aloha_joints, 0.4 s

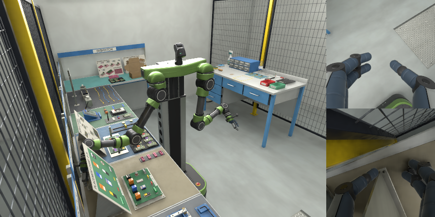R joints 79 34 76 48 -75 120, 313 -847 897, 28 -17 -95, -90 30 -32, 49, tips 0 -13 146, 12 59 147, -12 48 147. L joints 99 -17 123 52 -108 44, 169 552 809, 33 51 -79, 78 -62 -6, 35, tips 0 26 146, 12 -25 147, -12 -25 146. Torso joints 556. Base. Camera 1425 -790 1866, -82 37 -43, 43 90 -5
[1.731, -0.292, 2.154, 0.909, -1.887, 0.773, 0.27, 0.000, 0.026, 0.146, 0.012, -0.025, 0.147, -0.012, -0.025, 0.146, 1.384, 0.592, 1.321, 0.838, -1.305, 2.095, 0.39, 0.000, -0.013, 0.146, 0.012, 0.059, 0.147, -0.012, 0.048, 0.147, 0.556, 0.000, 0.000, 0.000]

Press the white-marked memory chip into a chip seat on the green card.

[1.730, -0.292, 2.154, 0.909, -1.887, 0.773, 0.28, 0.000, 0.026, 0.145, 0.012, -0.026, 0.146, -0.012, -0.025, 0.146, 1.386, 0.594, 1.331, 0.790, -1.354, 2.141, 0.39, 0.000, -0.012, 0.145, 0.012, 0.060, 0.147, -0.012, 0.048, 0.147, 0.556, 0.000, 0.000, 0.000]
